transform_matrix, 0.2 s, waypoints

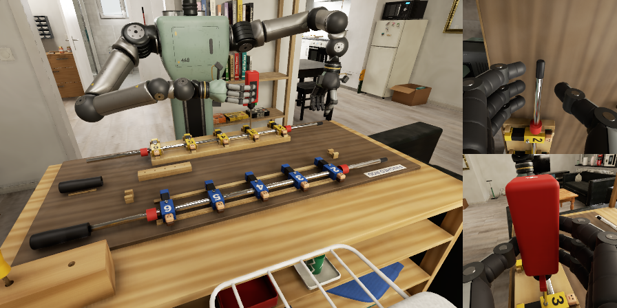R 445 111 208, 18 98 -8, 98 -18 -2, 35, tips 0 -28 144, 23 25 146, 0 25 146, -23 25 146. L 462 435 109, 0 -8 -100, 100 -2 0, 34, tips 0 27 145, 23 -25 146, 0 -25 147, -23 -25 146. Base. Camera 1250 -247 424, -83 29 -47, 34 94 -2
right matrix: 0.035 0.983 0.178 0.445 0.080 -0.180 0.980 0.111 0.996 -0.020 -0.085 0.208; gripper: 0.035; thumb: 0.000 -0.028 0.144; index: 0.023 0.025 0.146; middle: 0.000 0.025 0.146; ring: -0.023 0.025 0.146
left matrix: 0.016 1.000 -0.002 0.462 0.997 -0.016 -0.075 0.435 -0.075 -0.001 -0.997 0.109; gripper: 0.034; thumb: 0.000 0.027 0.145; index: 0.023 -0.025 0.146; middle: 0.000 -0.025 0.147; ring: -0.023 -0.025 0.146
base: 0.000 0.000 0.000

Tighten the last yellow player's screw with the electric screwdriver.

right matrix: 0.026 0.993 0.118 0.445 0.076 -0.119 0.990 0.111 0.997 -0.017 -0.078 0.218; gripper: 0.021; thumb: 0.000 0.011 0.127; index: 0.023 0.001 0.137; middle: 0.000 0.000 0.137; ring: -0.023 0.001 0.138
left matrix: 0.007 1.000 -0.008 0.461 0.997 -0.008 -0.080 0.435 -0.080 -0.007 -0.997 0.109; middle: 0.000 -0.026 0.147; ring: -0.023 -0.026 0.146
